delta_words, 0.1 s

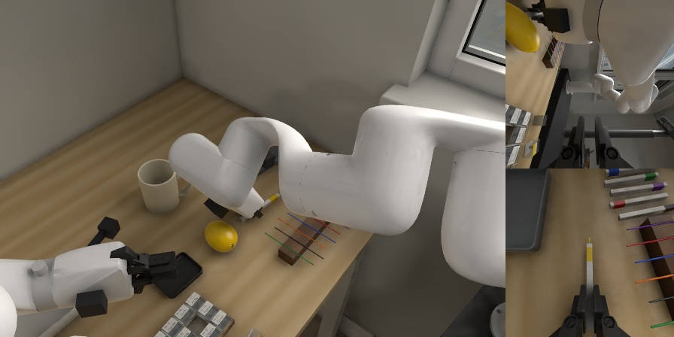R 6 697 588, 38 87 32, 65 0 -76, 9. L -135 574 360, 98 0 19, 0 -100 0, 14. Camera 1511, 1 70 71, 100 -2 0

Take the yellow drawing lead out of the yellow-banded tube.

R left 1 up 29 ccw 2 close 9 L right 0
